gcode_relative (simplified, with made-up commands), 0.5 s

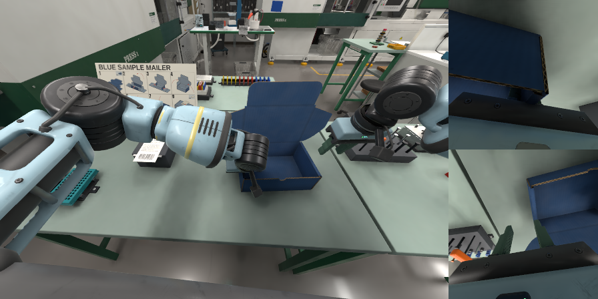R 529 -285 138, 26 3 -97, -13 99 -1, 44. L 520 -22 22, 43 7 -90, -13 99 1, 9. Base. Head 5 46. Camera 193 7 460, 69 6 -72, 9 -100 0

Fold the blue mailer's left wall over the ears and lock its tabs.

T2 G91 G1 X-7.0 Y40.1 Z11.1 A-1.9 B1.0 C-0.4 S4.4
